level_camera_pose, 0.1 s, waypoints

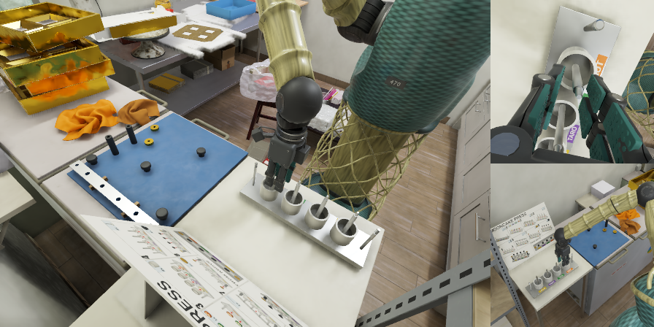R 118 464 401, 0 100 1, 58 -1 82, 30. Camera 567, 5 72 69, 100 -7 0
R530616350500600501558499582030

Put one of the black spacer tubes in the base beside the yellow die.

R528600351500600501557499582030
